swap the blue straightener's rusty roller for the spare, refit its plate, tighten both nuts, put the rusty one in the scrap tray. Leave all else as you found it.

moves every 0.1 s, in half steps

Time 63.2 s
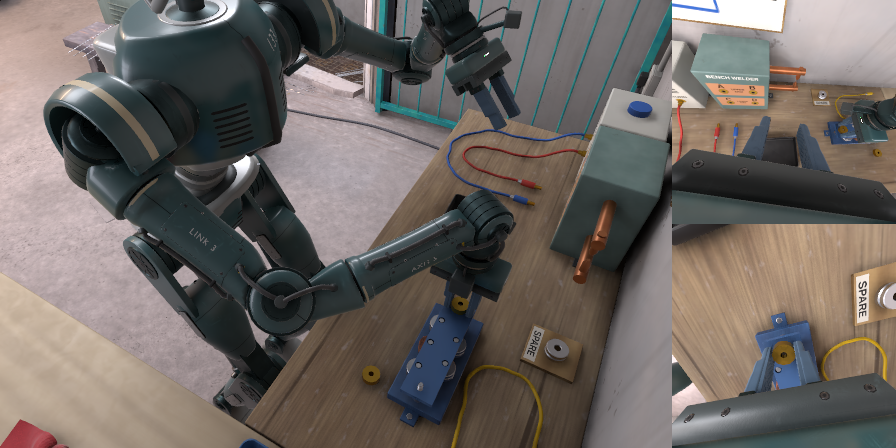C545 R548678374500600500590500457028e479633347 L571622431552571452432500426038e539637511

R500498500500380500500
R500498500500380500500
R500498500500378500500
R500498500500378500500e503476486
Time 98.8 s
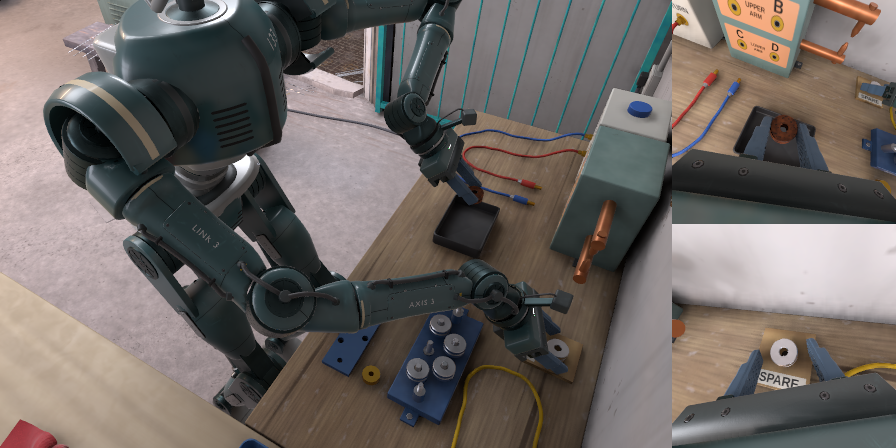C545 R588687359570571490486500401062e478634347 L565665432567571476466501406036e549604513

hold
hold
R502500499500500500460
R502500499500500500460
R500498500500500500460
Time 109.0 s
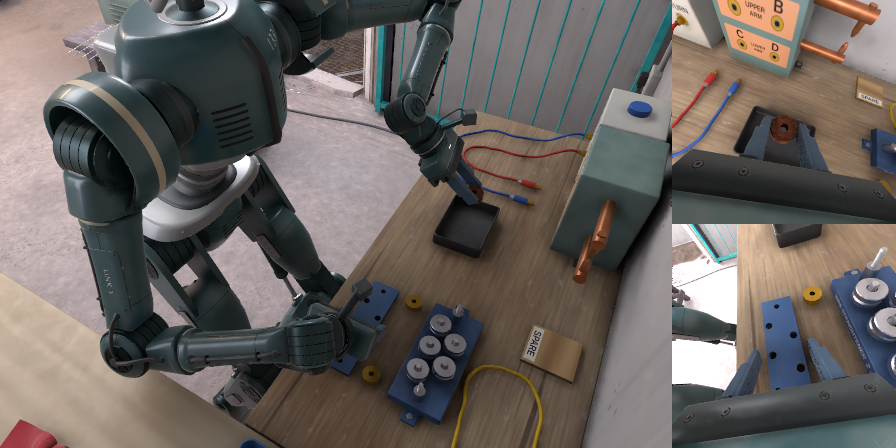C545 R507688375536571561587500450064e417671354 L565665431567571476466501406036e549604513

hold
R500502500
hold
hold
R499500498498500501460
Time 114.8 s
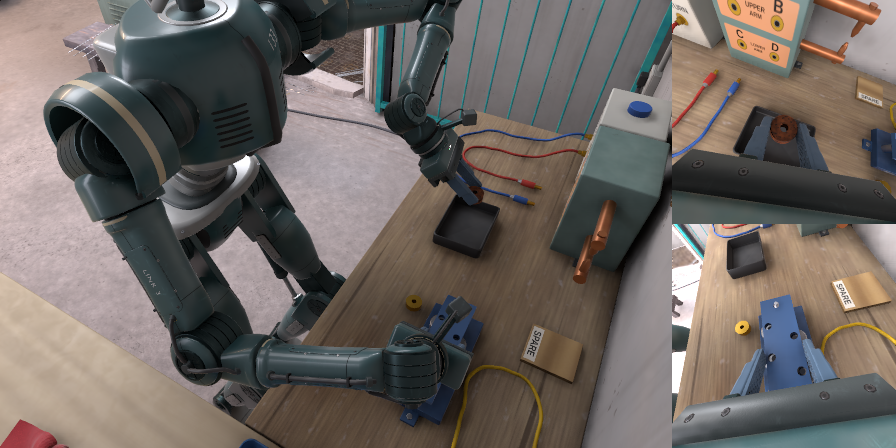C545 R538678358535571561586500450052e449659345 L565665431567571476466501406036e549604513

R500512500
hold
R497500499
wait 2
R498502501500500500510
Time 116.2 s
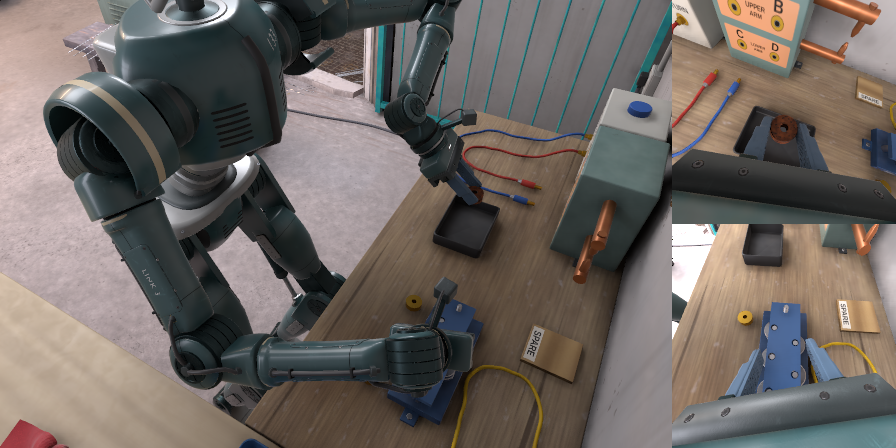C545 R538674358534574558594480471060e451656341 L565665432567571476466501406036e549604513

R495472496449414448500
R491476497453410450500
R486480497454408451500
R482488495454406454500
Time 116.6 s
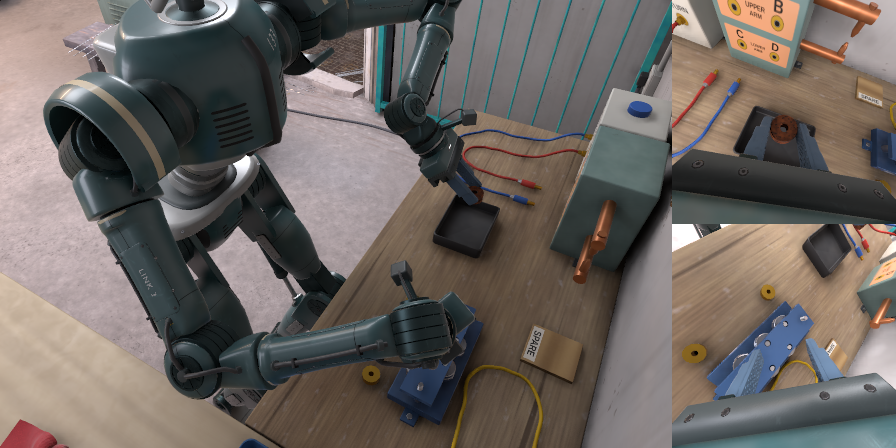C545 R536668357528583549570448548060e451650335 L565665431567571476466501406036e549604513

R475494495455404456500
R471498493457402459500
R467502494458402464500
R467502494460400467500
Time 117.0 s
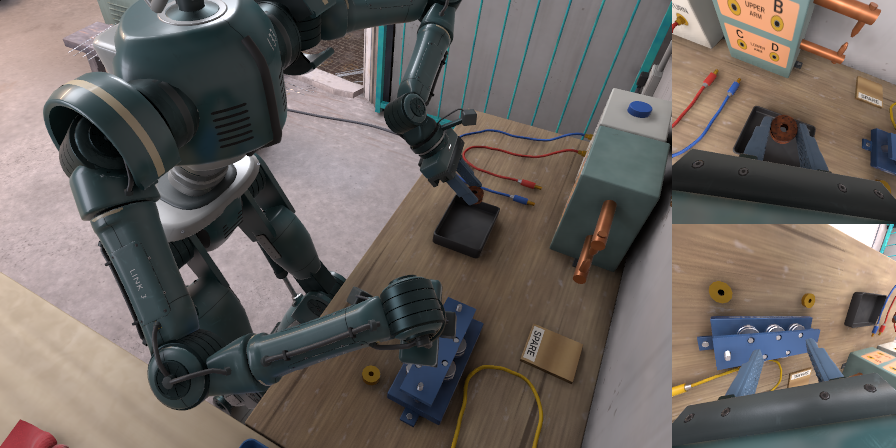C545 R530667356523589539504459591060e448646329 L565665431567571476466501406036e549604513

R467502494461398468500
R467504494463396472500
R469504494465394473500
R471506493467392477500
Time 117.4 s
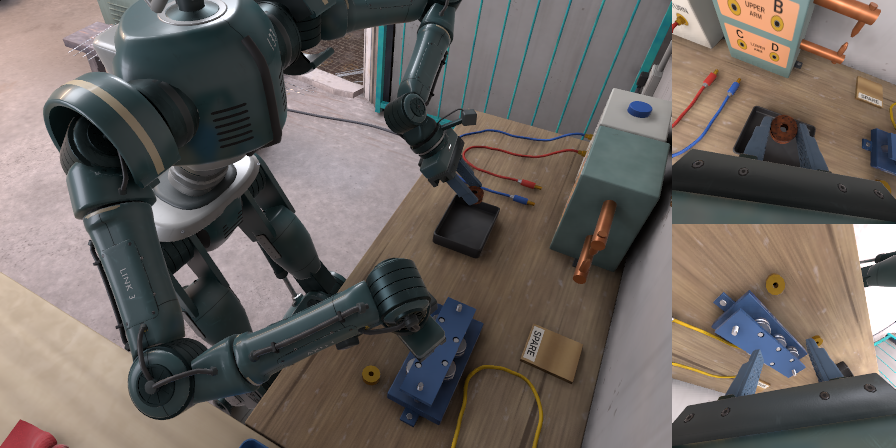C545 R524668355517594529433490573060e445642324 L565665431567571476466501406036e549604513

R471508493469392480500
R471510493471392483500
R470514492471390486500
R470518489472390488500
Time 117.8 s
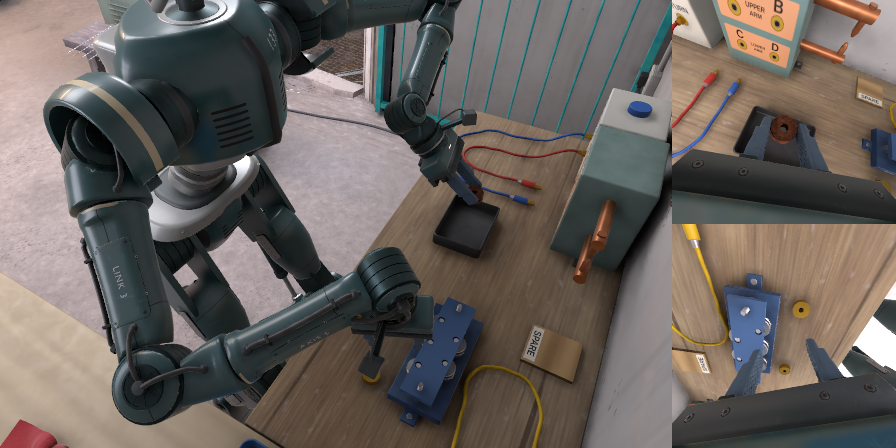C545 R517670353510598518401510504060e443637321 L565665431567571476466501406036e549604513

R472522488474390491500
R476522487478388496500
R479524488479388498500
R480524489481392501500
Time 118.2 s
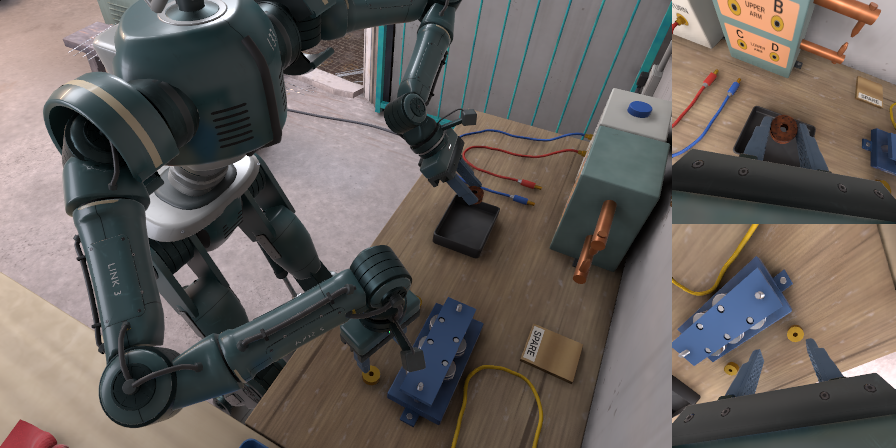C545 R512675350504600507429508430060e442634318 L565665432567571476466501406036e549604513

R480522489483400504500
R487514492488426504500
R493508497496462501500
hold
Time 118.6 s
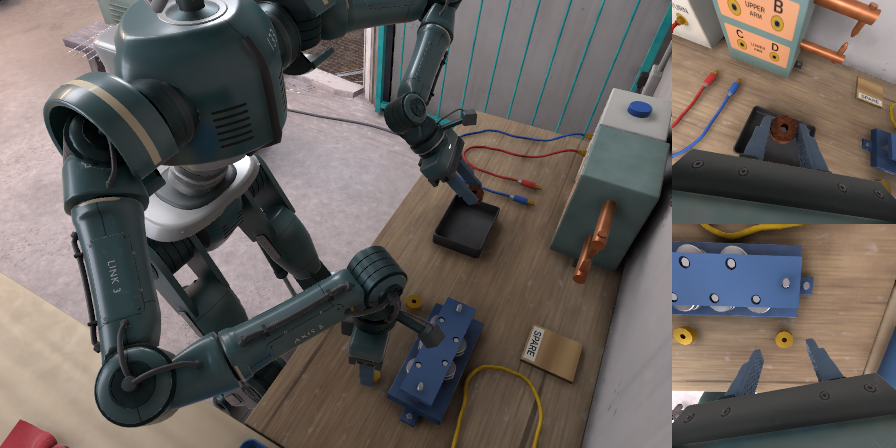C545 R509679349500600500475500403060e442631317 L565665431567571476466501406036e549604513

R500500500
hold
hold
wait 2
R500520500498500501484
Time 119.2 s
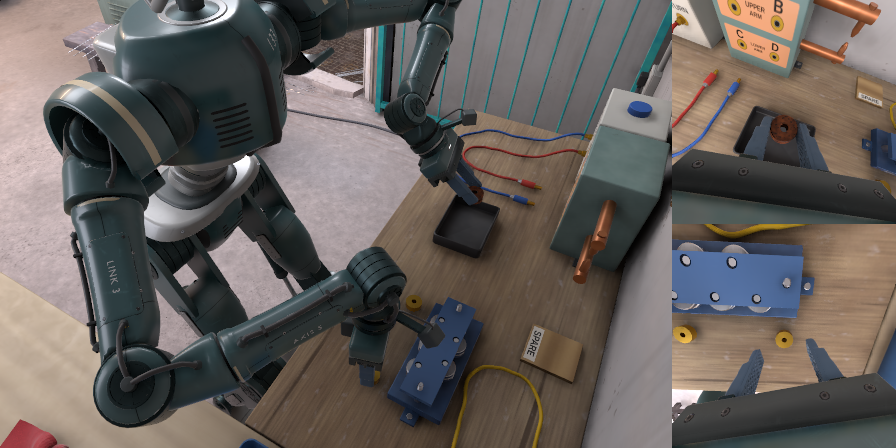C545 R509679349501600500475501403060e441632317 L565665431567571476466501406036e549604513

R500538500
R500544500
R499538498
R499532498
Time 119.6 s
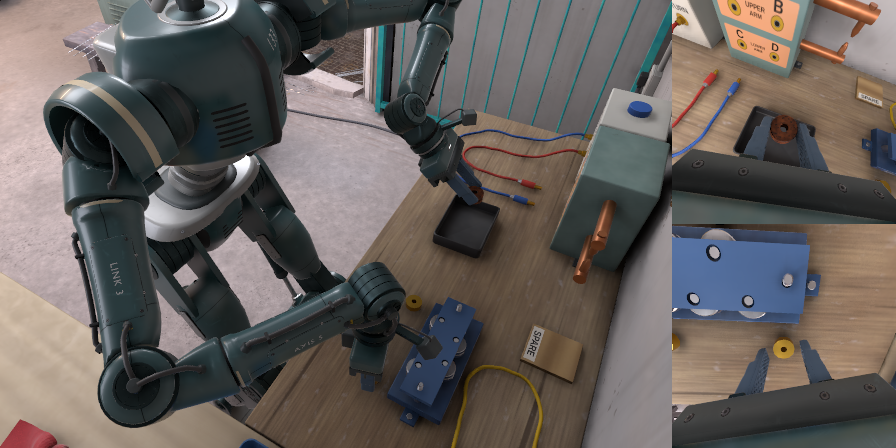C545 R509687349500600500475500403044e441634318 L565665431567571476466501406036e549604513

R500528500
R500516500
R500506500
hold
hold
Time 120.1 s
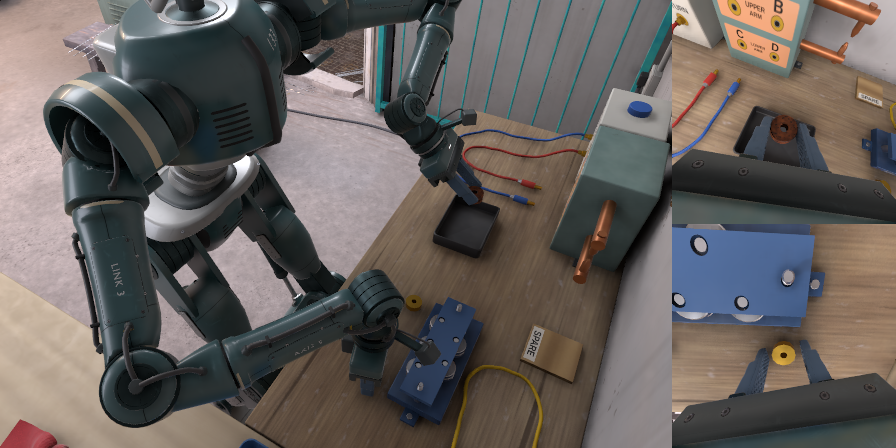C545 R509690349500600500475500403044e440636319 L565665431567571476466501406036e549604513

R500500500500500500460
R500500500500500500460
R500500500500500500461
hold
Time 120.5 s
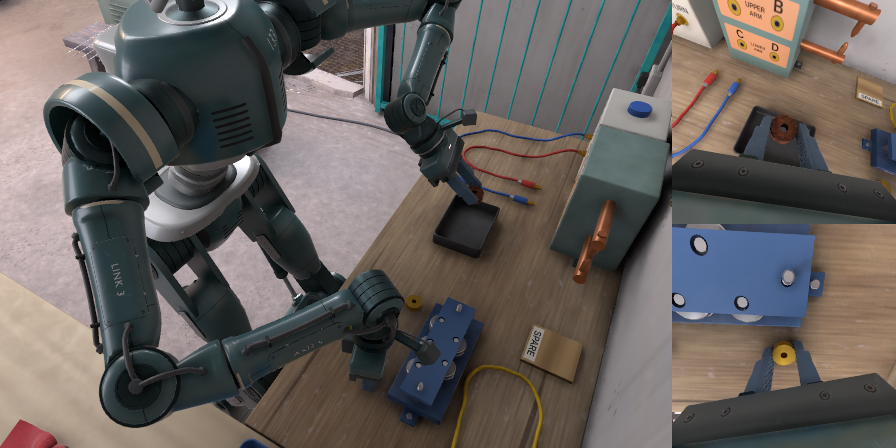C545 R509690349500600500475500403028e440636319 L565665431567571476466501406036e549604513

hold
hold
R500484500
R500458500
R507430495
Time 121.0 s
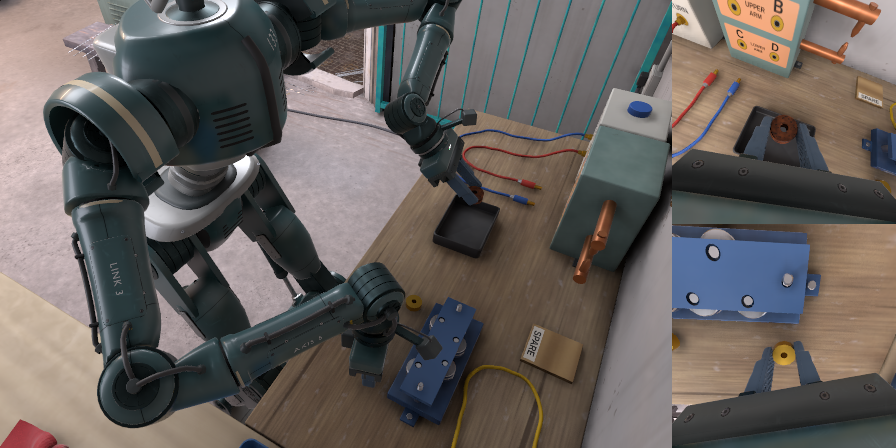C545 R509687349500600500475500403028e441634318 L565665431567571476466501406036e549604513

R518412490
R541422479
R569456462
R577486457
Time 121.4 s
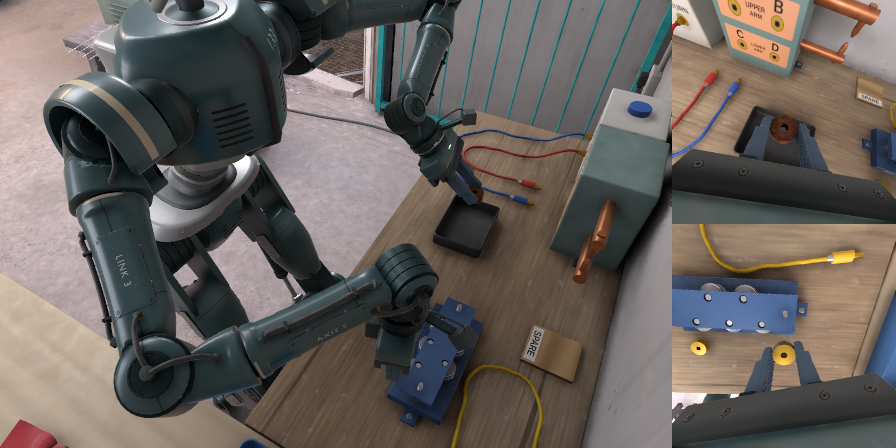C545 R520672343500600500475500403028e448628318 L565665432567571476466501406036e549604513

R567500463
R545502477
R521502488
hold
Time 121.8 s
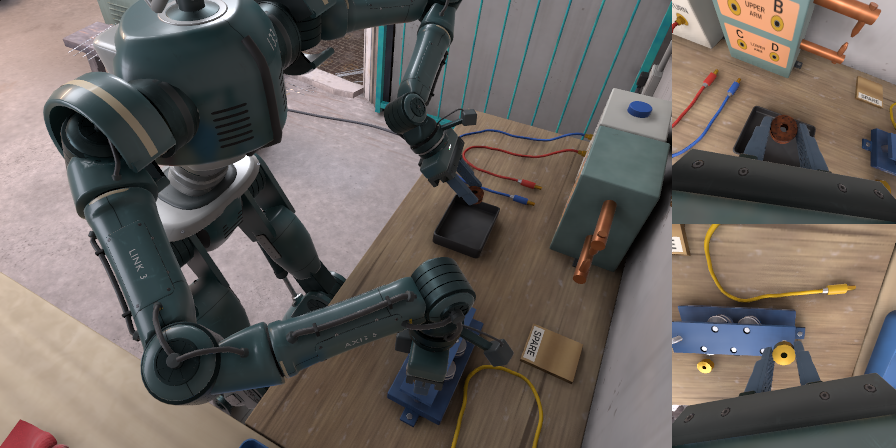C545 R527672339500600500475500403028e455626320 L565665431567571476466501406036e549604513

hold
hold
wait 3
R498506501
R497510499
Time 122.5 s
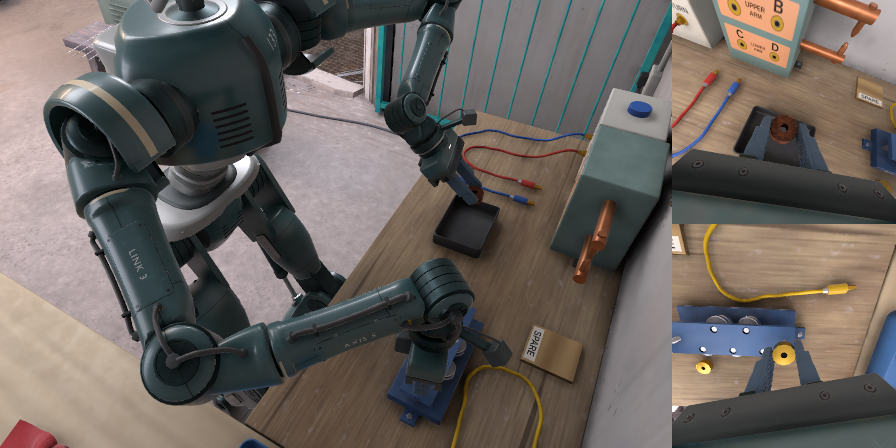C545 R527673339500600500475500403028e455627320 L565665431567571476466501406036e549604513

R497512499
R500510500
R501508502
R502506503
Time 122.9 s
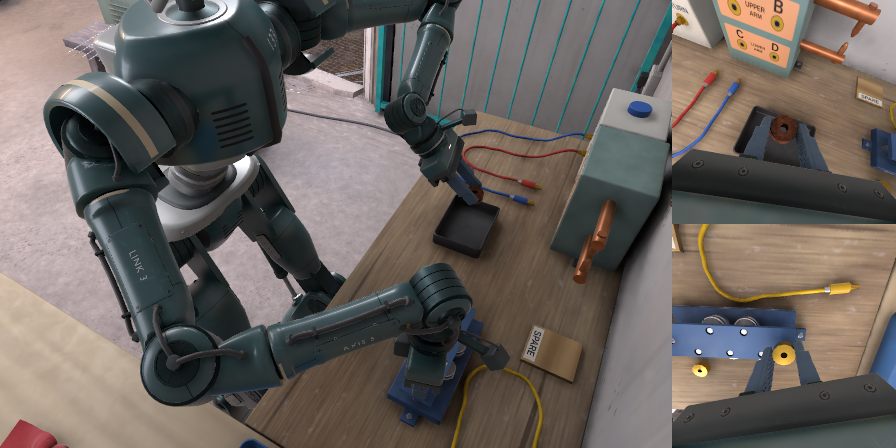C545 R527675339500600500475500403028e455627321 L565665431567571476466501406036e549604513

R503502501
R502502499
R499500496
R496500498
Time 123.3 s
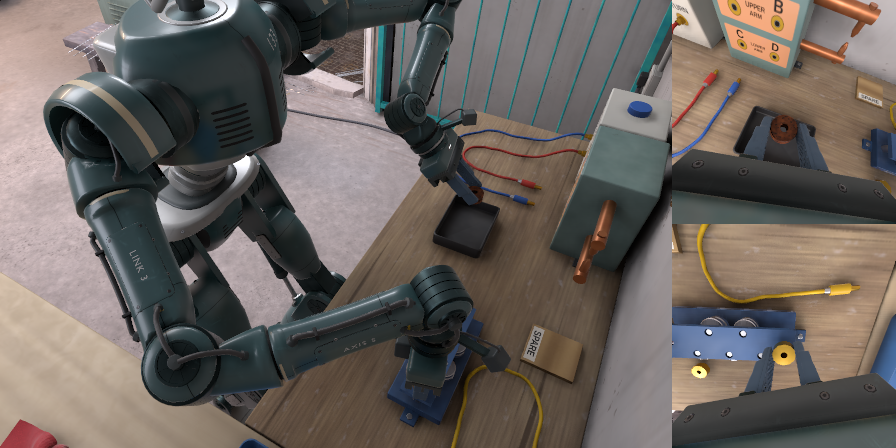C545 R527676338500600500475500403028e455628321 L565665432567571476466501406036e549604513

R496500501
R495500503
R498502504
R499502503
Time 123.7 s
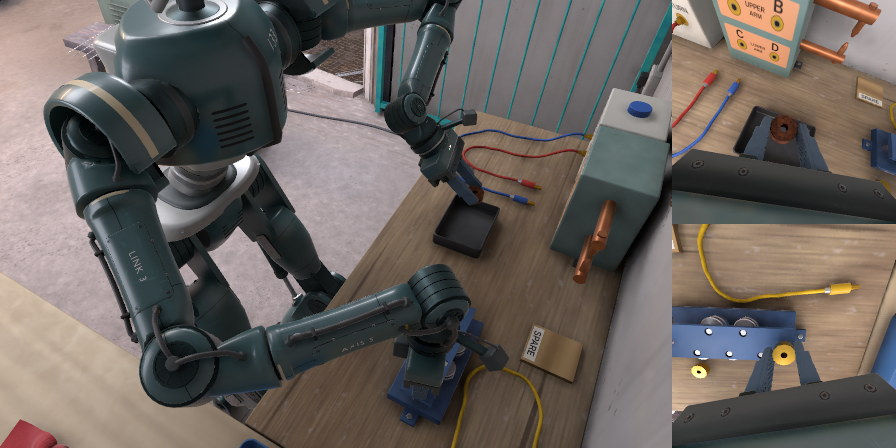C545 R527676339501600499475500403028e454628320 L565665431567571476466501406036e549604513

R500504500
R500506500
hold
hold
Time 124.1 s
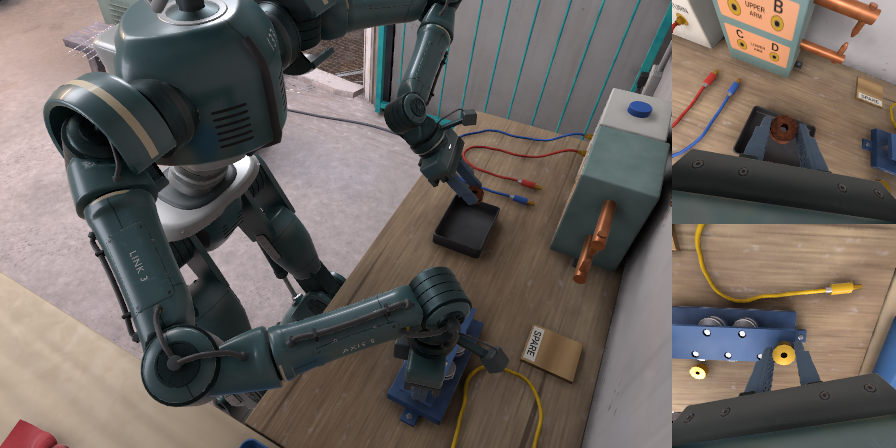C545 R527677339500600500475500403028e454628321 L565665431567571476466501406036e549604513

hold
R500502500
R500506500500508500500
R500506500500548500500
R498504501500592500500
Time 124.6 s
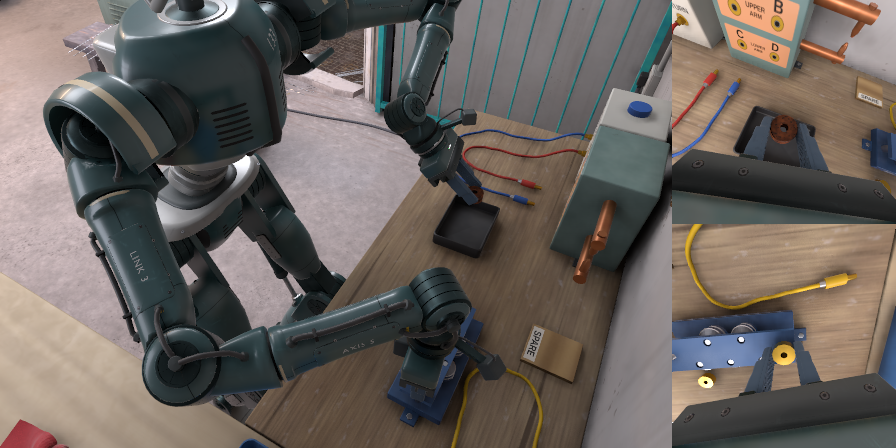C545 R527677339500600499454500411028e454629321 L565665432567570476466501406036e549604513

R498504501500616500500
R498504501500622500500
R498504501502622499500
R498504501502622499500
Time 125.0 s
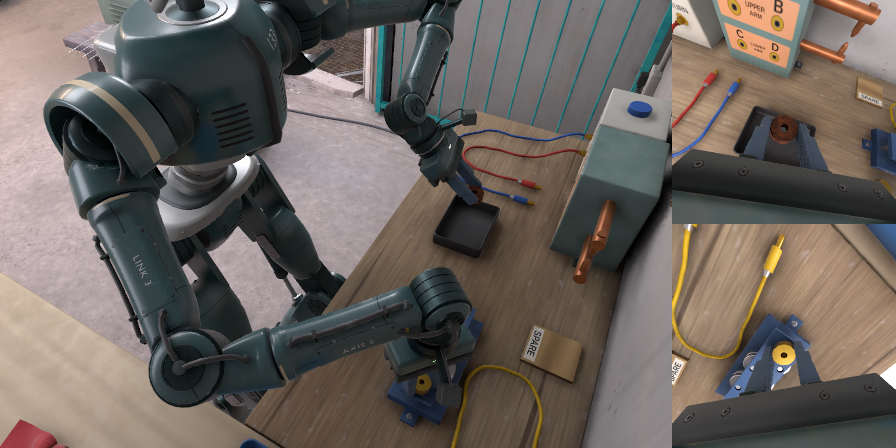C545 R527677339500600499406500466028e455633323 L565665432567571476466501406036e549604513

R498504501500622500500
R498504501502624499500
R498504501502622499500
R498504501500622500500e499518513
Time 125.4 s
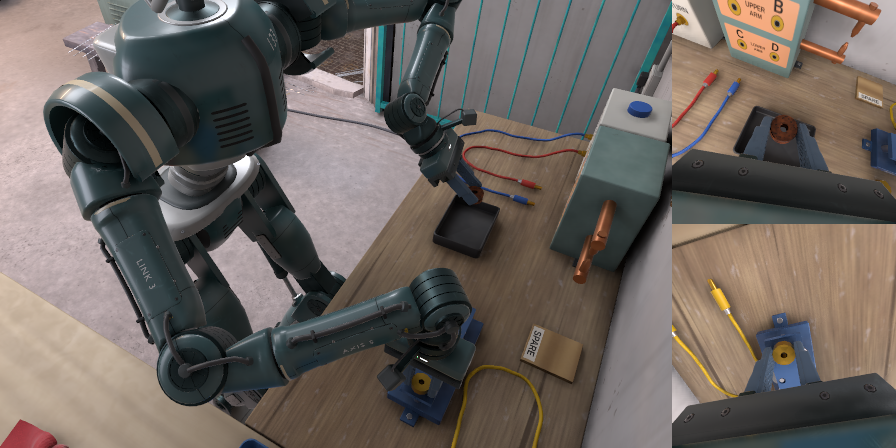C545 R527677339500600500414500550028e455638327 L565665432567571476466501406036e549604513

R498504501500622500500e499508506
R498504501500622500500e497506502
R498506501500624500500e497502499
R498504501500624500500e496500498
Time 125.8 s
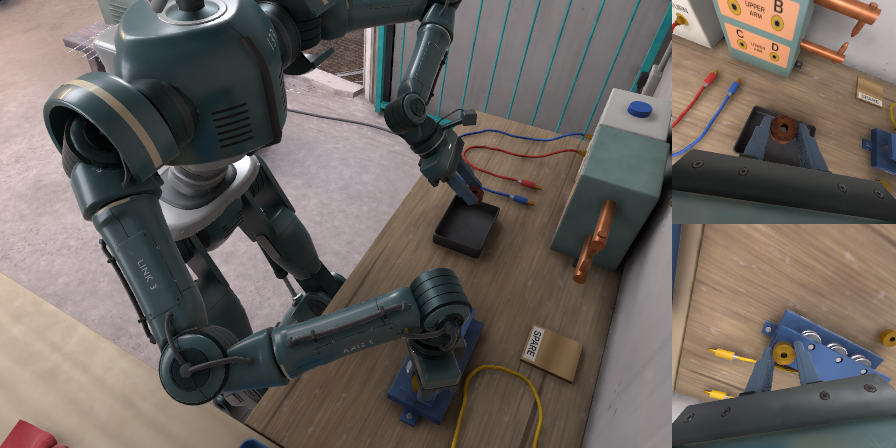C545 R527677339500600500483500599028e455639327 L565665432567571476466501406036e549604513

R498506501500622500500e497502499
R498506501500622500500e496504501
R498506501500622500500e497506502
R498506501500624500500e497504502
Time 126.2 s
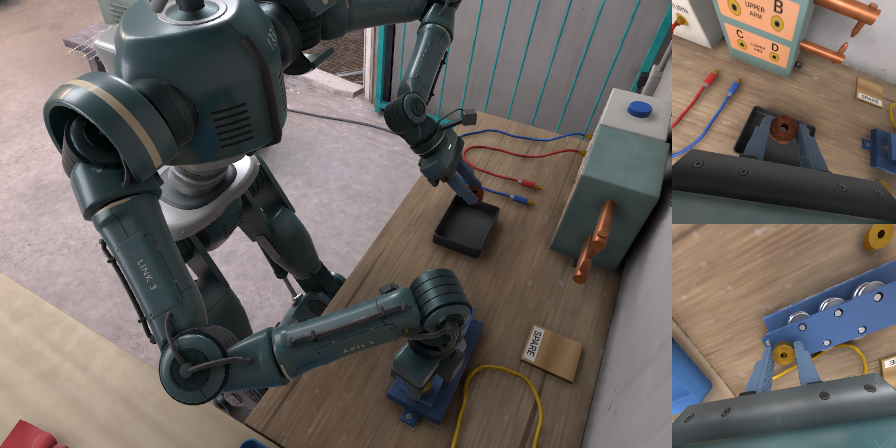C545 R527677339500600500572500569028e455639327 L565665432567570476466501406036e549604513

R498506501500624500500e497506502
R498506501500622500500e497500499
R498506501500622500500
R498506501500622500500e497502499
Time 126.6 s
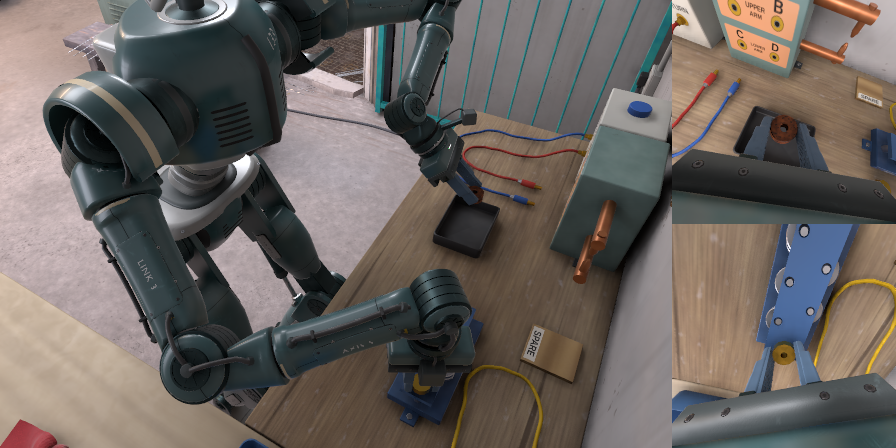C545 R527677339500600500599500489028e455639328 L565665432567570476466501406036e549604513

R498506501500624500500
R498506501500616500500e498512508
R498506501500574500500
R498506501500530500500
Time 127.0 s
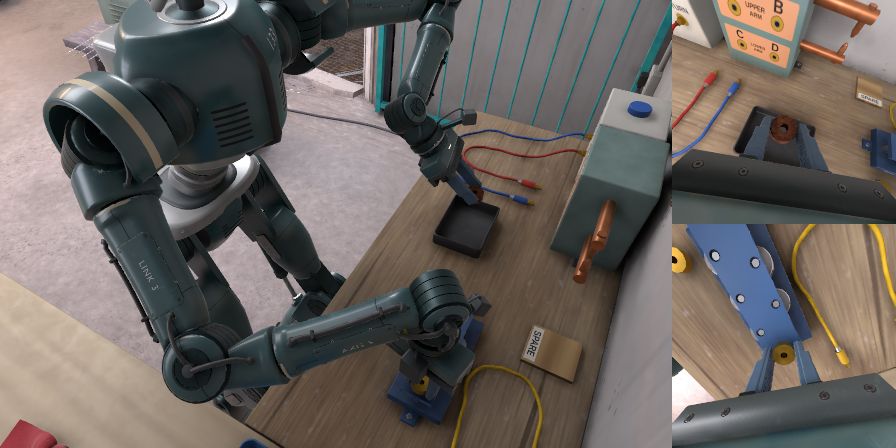C545 R527677339500600500572500431028e455641329 L565665432567570476466501406036e549604513

hold
hold
R498506501500500500510
R498506501500500500508
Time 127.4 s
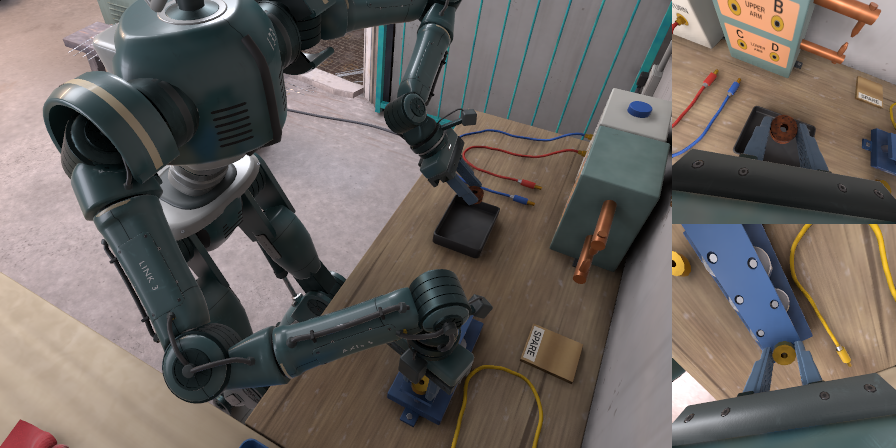C545 R527677339500600500571500430030e455641329 L565665432567571476466501406036e549604513

hold
hold
R499498498500492500500
R501500497500452500500
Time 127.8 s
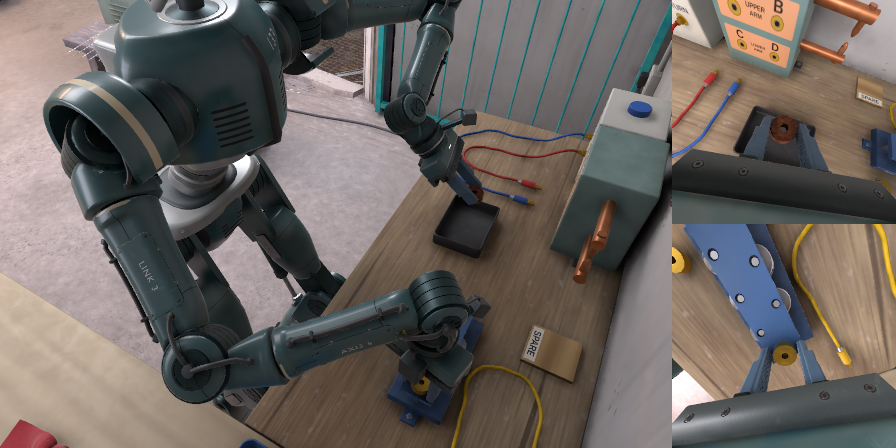C545 R527678339500600500575500434036e455641329 L565665431567571476466501406036e549604513

R502500499500406500500
R500498500500384500500
R500498500500380500500
R500500500500378500500
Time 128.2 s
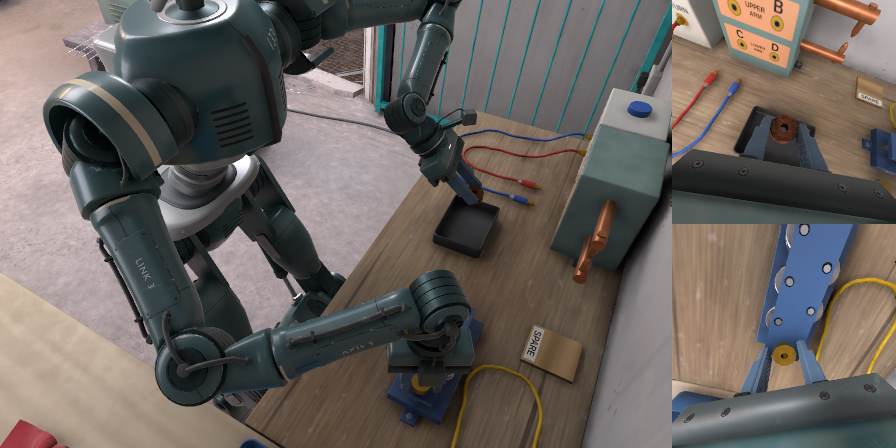C545 R527678339500600500600500510036e455637326 L565665431567571476466501406036e549604513

R500500500500378500500e499474481
R500500500500378500500
R500498500500380500500
R501500502500380500500
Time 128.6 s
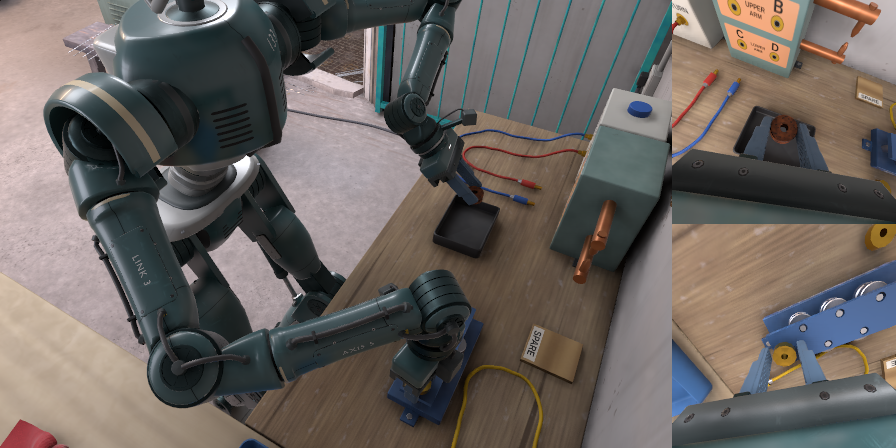C545 R527678339500600500556500583036e454632323 L565665431567571476466501406036e549604513

R500500500500380500500
R499500498500378500500
R500498500500378500500
R501500502500378500500e500476490
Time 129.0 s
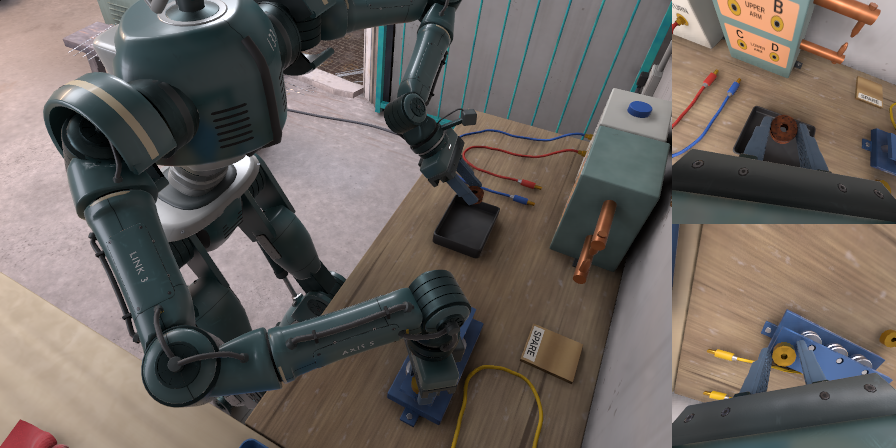C545 R527678339500600500473500596036e454629321 L565665431567570476466501406036e549604513

R500500500500378500500
R500500500500380500500
R500500500498380501500
R500498500498378501500
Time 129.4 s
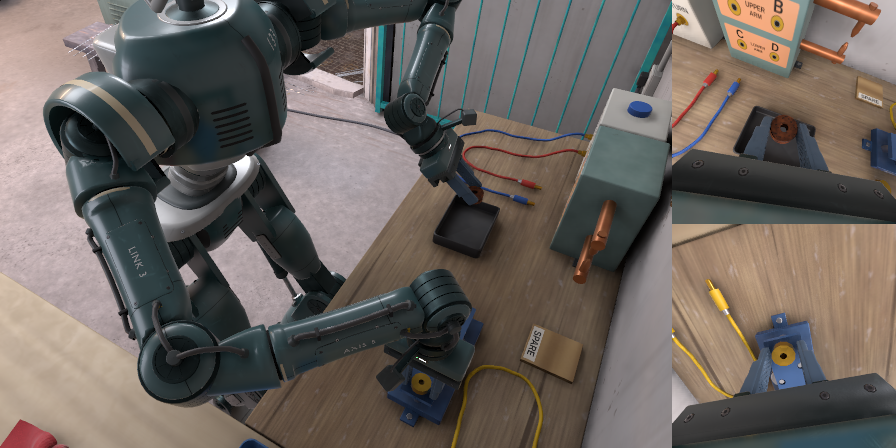C545 R527678339500600500409500541036e455625320 L565665431567571476466501406036e549604513

R500498500500378500500
R500500500500378500500
R500500500500378500500
R500500500500378500500e501482494
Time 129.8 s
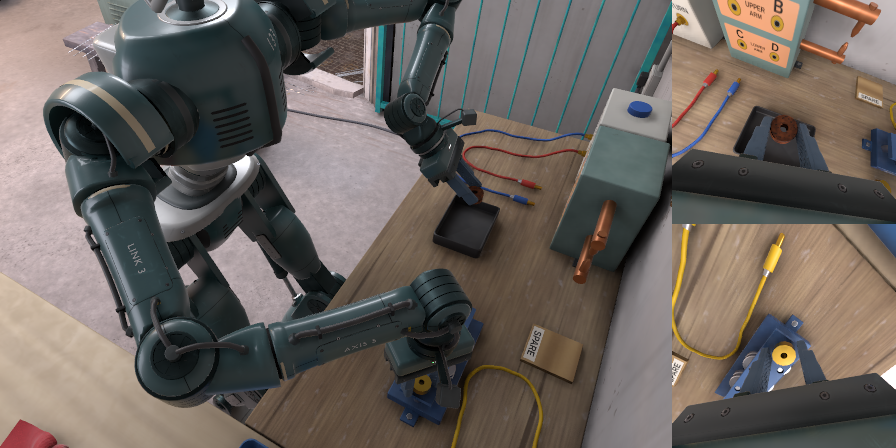C545 R527678339500600500410500456036e455622319 L565665431567571476466501406036e549604513

R500500500500378500500
R500498500500380500500
R500500500500388500500
R500500500500428500500
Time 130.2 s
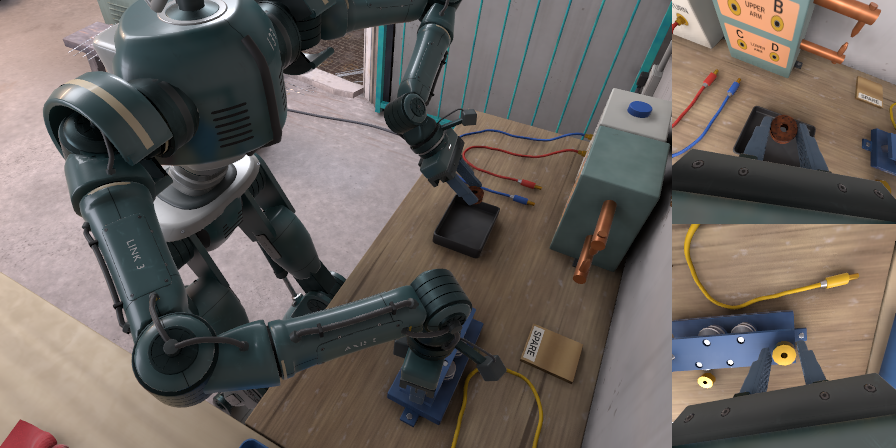C545 R527677339500600500470500405036e455619318 L565665431567571476466501406036e549604513

R500500500500470500500
hold
hold
R500500500500502500464
